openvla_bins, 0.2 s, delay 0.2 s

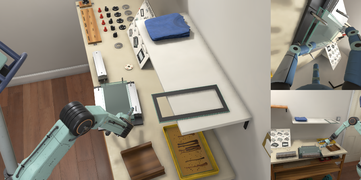R -81 154 1770, -10 -9 99, -13 -99 -10, 99, tips 0 -8 147, 71 41 146, -71 41 147. Base. Camera 1491, -3 -68 -73

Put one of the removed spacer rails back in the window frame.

127 109 111 133 128 128 178 128 128 128 128 128 128 128 128 128 128 128 128
